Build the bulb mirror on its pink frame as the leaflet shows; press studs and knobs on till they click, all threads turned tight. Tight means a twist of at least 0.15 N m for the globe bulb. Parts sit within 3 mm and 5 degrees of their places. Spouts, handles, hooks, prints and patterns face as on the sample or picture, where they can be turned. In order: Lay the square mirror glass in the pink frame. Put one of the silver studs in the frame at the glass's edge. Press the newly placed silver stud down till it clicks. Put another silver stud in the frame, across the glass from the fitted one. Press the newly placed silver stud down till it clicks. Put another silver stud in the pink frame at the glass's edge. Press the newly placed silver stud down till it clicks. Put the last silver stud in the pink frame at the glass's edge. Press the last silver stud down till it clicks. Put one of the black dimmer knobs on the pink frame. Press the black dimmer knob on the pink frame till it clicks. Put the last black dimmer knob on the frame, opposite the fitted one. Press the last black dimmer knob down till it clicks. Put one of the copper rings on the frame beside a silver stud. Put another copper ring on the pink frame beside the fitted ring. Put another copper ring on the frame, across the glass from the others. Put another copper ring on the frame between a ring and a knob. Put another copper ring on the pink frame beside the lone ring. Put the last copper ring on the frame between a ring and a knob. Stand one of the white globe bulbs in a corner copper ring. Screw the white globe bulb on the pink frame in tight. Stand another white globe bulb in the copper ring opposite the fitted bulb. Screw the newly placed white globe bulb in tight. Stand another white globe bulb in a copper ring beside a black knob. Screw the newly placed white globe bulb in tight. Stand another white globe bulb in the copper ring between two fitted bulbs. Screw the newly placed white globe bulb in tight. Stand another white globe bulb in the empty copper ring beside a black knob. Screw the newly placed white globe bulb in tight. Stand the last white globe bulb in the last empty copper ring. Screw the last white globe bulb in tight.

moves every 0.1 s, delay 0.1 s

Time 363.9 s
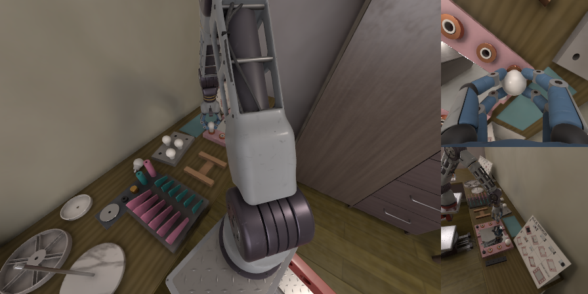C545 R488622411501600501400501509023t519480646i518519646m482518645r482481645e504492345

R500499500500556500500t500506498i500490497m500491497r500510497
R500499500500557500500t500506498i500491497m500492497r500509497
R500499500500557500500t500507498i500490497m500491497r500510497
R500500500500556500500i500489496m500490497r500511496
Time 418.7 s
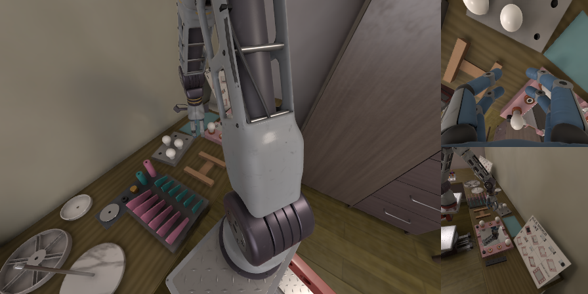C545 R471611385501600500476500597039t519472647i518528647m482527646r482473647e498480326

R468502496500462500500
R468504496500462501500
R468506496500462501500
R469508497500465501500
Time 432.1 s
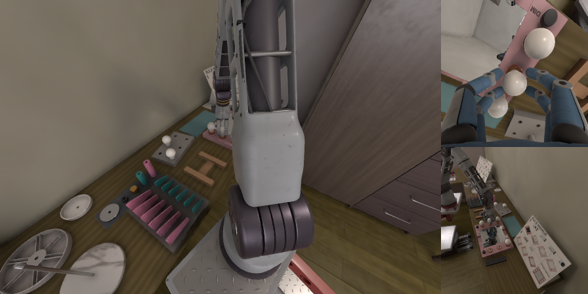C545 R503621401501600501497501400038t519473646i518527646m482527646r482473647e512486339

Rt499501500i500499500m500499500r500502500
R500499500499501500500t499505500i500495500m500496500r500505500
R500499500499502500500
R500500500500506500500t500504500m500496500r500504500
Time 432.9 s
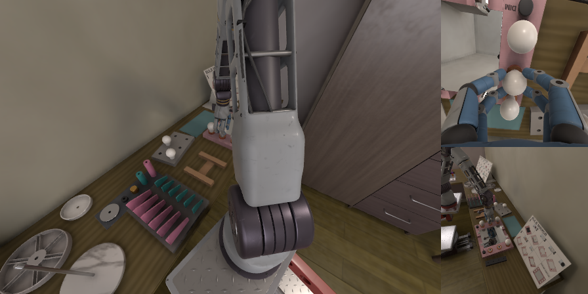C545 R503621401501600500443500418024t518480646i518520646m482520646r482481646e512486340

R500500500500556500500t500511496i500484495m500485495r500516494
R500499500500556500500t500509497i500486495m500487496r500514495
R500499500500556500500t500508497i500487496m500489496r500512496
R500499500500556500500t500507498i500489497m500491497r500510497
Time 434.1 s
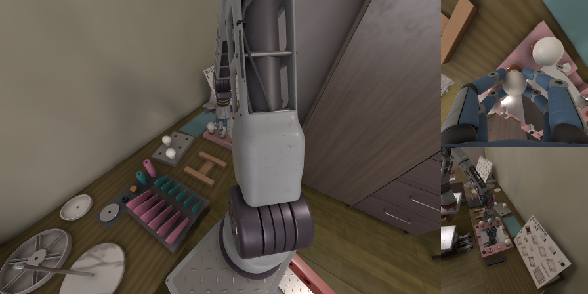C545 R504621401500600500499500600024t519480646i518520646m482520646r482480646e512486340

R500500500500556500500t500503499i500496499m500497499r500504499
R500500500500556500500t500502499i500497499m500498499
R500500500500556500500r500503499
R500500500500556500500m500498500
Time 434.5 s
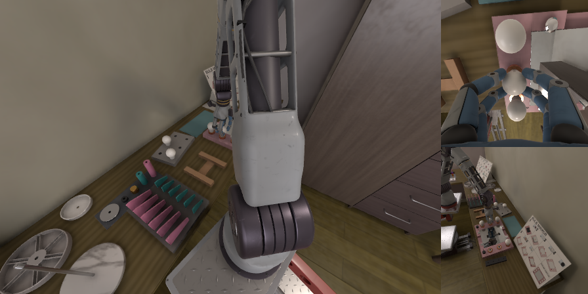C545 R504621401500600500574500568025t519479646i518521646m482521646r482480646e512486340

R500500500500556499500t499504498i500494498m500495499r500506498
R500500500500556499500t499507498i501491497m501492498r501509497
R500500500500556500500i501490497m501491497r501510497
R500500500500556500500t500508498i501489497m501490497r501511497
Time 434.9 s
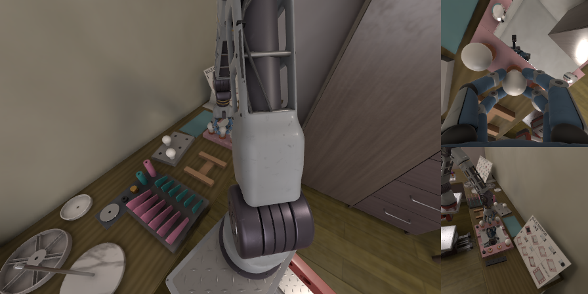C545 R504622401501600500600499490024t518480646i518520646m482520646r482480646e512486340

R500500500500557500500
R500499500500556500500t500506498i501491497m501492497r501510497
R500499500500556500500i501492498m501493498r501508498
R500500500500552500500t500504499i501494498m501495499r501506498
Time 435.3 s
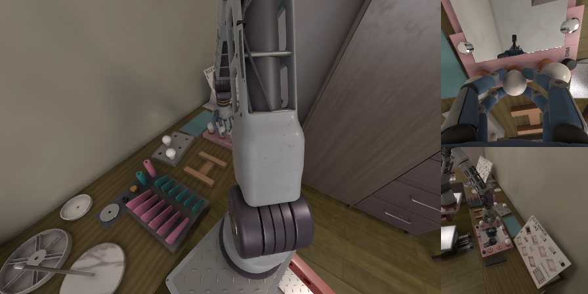C545 R504622401500600500559500419024t518480646i518520646m482520646r482481646e512486340

R500499500500533500500t500503499i501495499m501496499r501505499
R500499500500512499500t500502499i501497499m501498499r501503499
Rt500501499i501498499m501498499r501502499
Rm501498499r501503499
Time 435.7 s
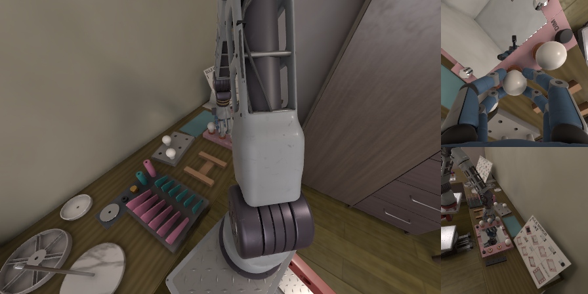C545 R503622401501600500532500405025t519479646i518521646m482521646r482480646e512486340

Rr501502499
Rt500501500i500499500m500499500r500501500
R500500500500499501500t500500501i500500501m500501500r500500501
Rt500499500i500501500r500499500
R500500500500495500500i500501500m500501500
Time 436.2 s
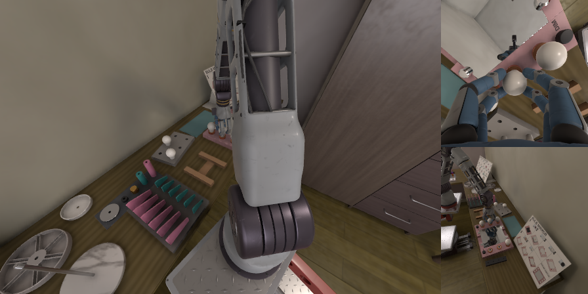C545 R503622401500600500533500406027t519479647i518522647m482522646r482479647e512486340

R500500500500475500500t500498500i500501500m500501500r500499500
R500500500500455500500t500496500i500503500m500504500r500497500
R500500500500446500500t500496500i500504500m500505500r500496500
R500500500500444500500m500504500
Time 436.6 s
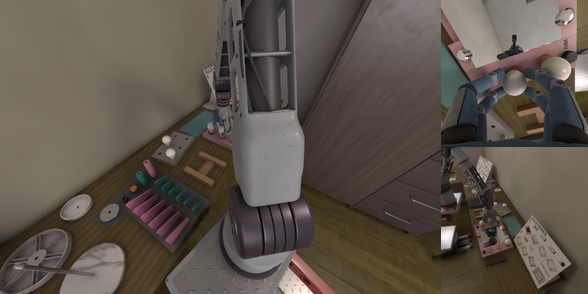C545 R503622401501600500585499447035t519474646i518525646m482526646r482476647e512486340

R500500500500444500500m500502500r500497500
R500500500500444500500t500499500r500498500
R500500500500444500500
R500500500500444500500r500499500
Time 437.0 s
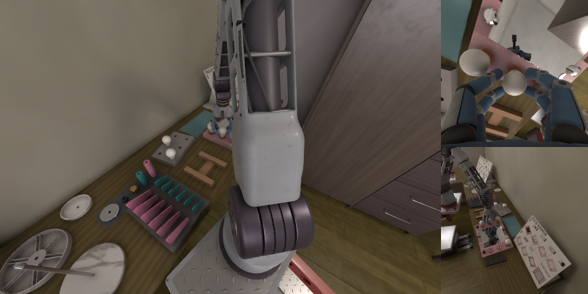C545 R503622401501600500598499518037t519473646i518527646m482527646r482474647e512486340

R500500500500444501500
R500500500500444501500
R501500500500444500500
R500500500500444500500
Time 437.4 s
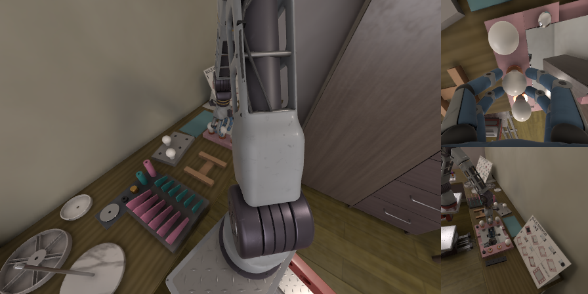C545 R504622401500600500543500590037t519473646i518527646m482527646r482473647e512486340

R500500500500444500500
R500500500500444500500
R500500500500444500500
R500500500500444500500
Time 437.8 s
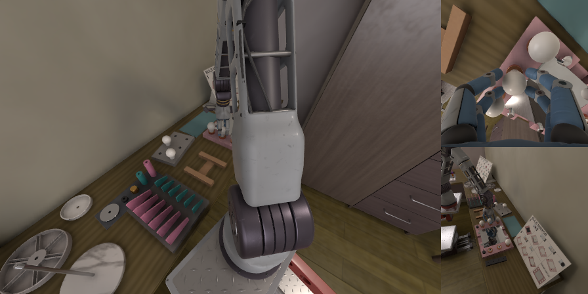C545 R504622401500600500471500596037t519473646i518527646m482527646r482473647e512486340

R500500500500444500500
R500500500500444500500
R500500500500444500500
R500500500500444500500
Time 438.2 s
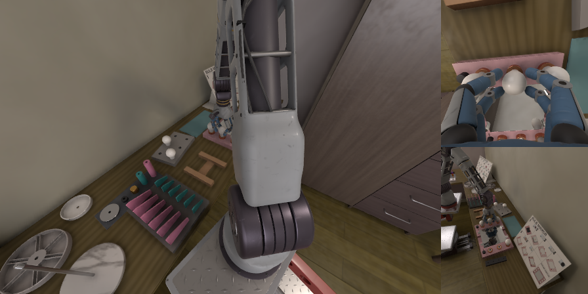C545 R504622401500600500409500542037t519473646i518527646m482527646r482473647e512486340

R500500500500444500500
R500500500500444500500
R500500500500444500500
R500500500500444500500
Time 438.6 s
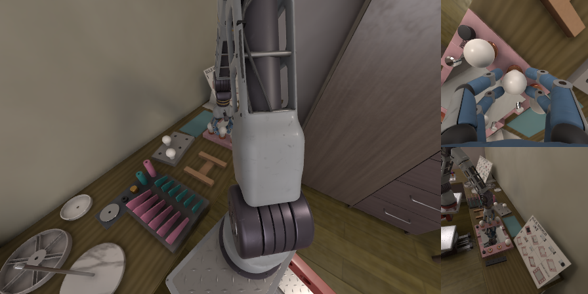C545 R504622401500600500409500460037t519473646i518527646m482527646r482473647e512486340

R500500500500444500500
R500500500500444500500
R500500500500444500500
R500500500500448500500
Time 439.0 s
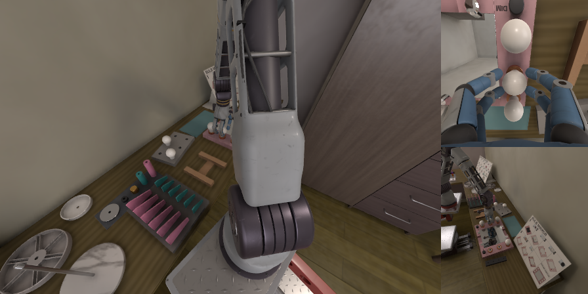C545 R504622401500600500469500405037t519473646i518527646m482527646r482473647e512486340

R500500500500467500500
R500500500500488500500
hold
hold
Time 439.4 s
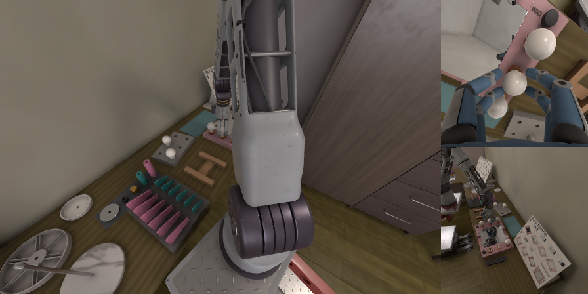C545 R504622401500600500498500400037t519473646i518526646m482527646r482473647e512486340

Rt500501500i500498500r500502500
Rt500504500i500495500m500496500r500505500
R500499500500502500500
R500499500500506500500t500504500i500496500r500504500
R500500500500525500500t499500500i500499499m500500501
R500501500500545500500t500506499i500490497m500491498r500511497
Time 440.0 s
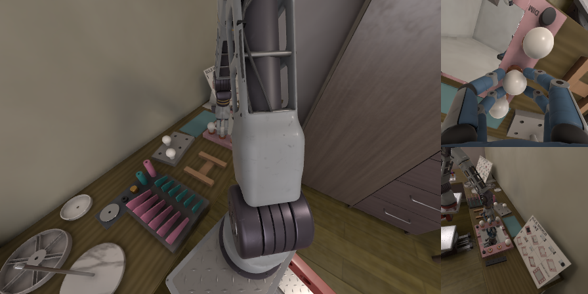C545 R504621401500600500481500402029t518477646i518522646m482523646r482478647e512486340

R500500500500554500500t500513495i500479492m500480493r500521492
R500500500500556500500t500519493i500473489m500473489r500527488
R500500500500556500500t500514495i500477491m500479492r500523490
R500499500500556500500t500510496i500482493m500484494r500518493
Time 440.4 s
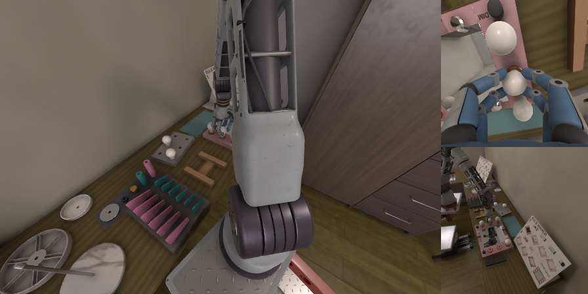C545 R504622401500600500410500456022t519481645i518519645m482519645r482481646e512486340

R500499500500556500500t500507498i500486495m500488496r500515495
R500499500500556500500t500505498i500489496m500491497r500512496
R500499500500557500500t499504499i500490497m500493498r500510497
R500499500500557500500i500492498m500494498r500509497
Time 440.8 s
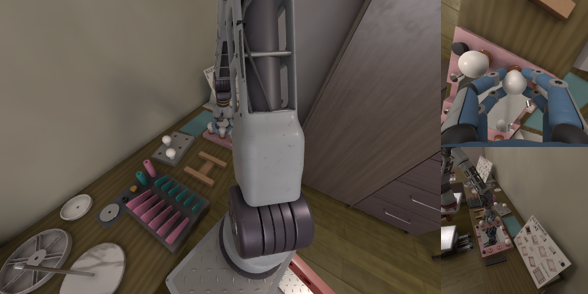C545 R504622401500600500404500529023t519480646i518519646m482519646r482480646e512486340

R500500500500556500500t499503499m500495498r500508497
R500500500500556500500i500492498
R500500500500556500500t500503499i500493498
R500500500500556500500i500492497
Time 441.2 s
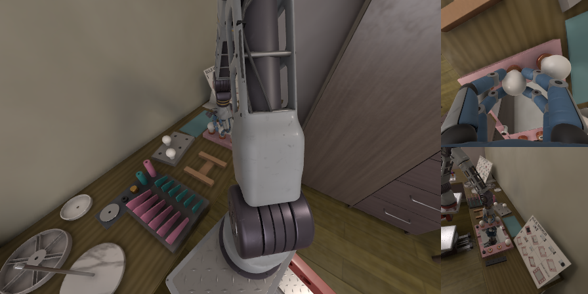C545 R503622401501600500458500591024t518479646i518520646m482520646r482480646e512487340

R500499500500556500500t500505499i500491497m500493498r500510497
R500499500500556500500i500490497
R500500500500557500500t500505498r500511496
R500500500500557500500i500491497r500510497
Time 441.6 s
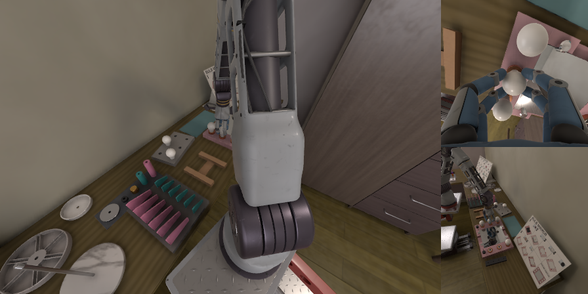C545 R504622401501600500540500592023t518480646i518519646m482520646r482480646e512487340

R500499500500556500500t500503498i500492497m500495498r500508497
R500499500500556500500t500503499
R500500500500556500500t500505498i500489496m500492497r500511496
R500500500500556500500t500508497i500485495m500488496r500515494
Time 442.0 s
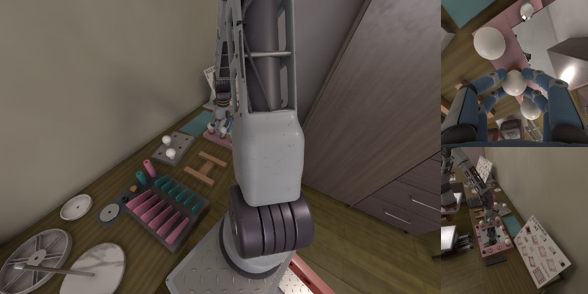C545 R504622401500600500595500531024t519480645i518519645m482520645r482480646e512487340

R499499500500556500500t500510497i500484494m500486496r500517494
R499499500500556500500i500483494m500486495r500518493
R500499500500556500500i500482493
R500499500500556500500t499508497i501484494m501487495r501515494
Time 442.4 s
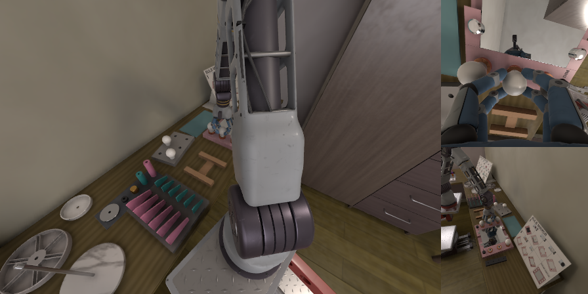C545 R504622401500600500586500450022t519481645i518519645m482519645r482481646e512487340

R500499500500556500500t499506497i501486495m501489496r501513495
R500499500500553500500t499505498i501488496m501491497r501511496
R500499500500533500500i501489496m501492497
R500499500500512500500t500507498i501487495m501490497r501514495
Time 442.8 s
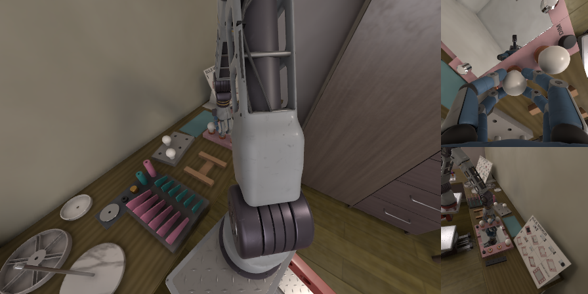C545 R504622401500600500534500406023t518480645i518519645m482520645r482481646e512487340

Rt500504499i501490497m501494498r501510497
Ri501490497m501493498r501510497
Ri501490497m501493498r501510497
Ri501490497m501494499r501510497
hold
R500498500t499504499i501491497m501494498r501509497
Rt499503499i501491497m501495498r501509497
Ri501492497m501495498r501509497
Ri501492498m501496499r501508498
Rt500503499i501492498m501496499r501508498
Rt500501500i500496499m500498500r500504499
Rt500501500i500499500m500499500r500500499
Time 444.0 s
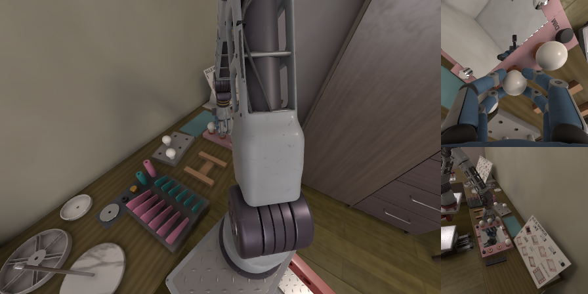C545 R504622401500600500532500405025t518479646i518520646m482521646r482480646e512487340

R500499500500499500500t500499500i500501500m500501500r500499500
R500499500500498500500
R500499500500486500500t500499500i500501500m500501500r500499500
R500499500500465500500t500498500m500501500
R500500500500450500500t500496499i500503499m500504499r500497499
